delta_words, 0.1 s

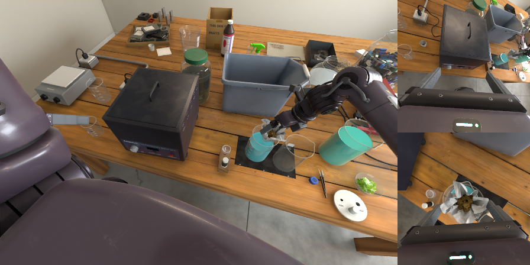R 304 520 381, -22 95 21, 93 14 33, 110. L -325 311 257, 40 73 55, 92 -29 -28, 110. Base. Camera 728, 0 82 57, 100 0 0

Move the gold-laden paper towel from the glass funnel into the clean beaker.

R right 0 tipaway 0 L right 1 tipaway 0 B500500500
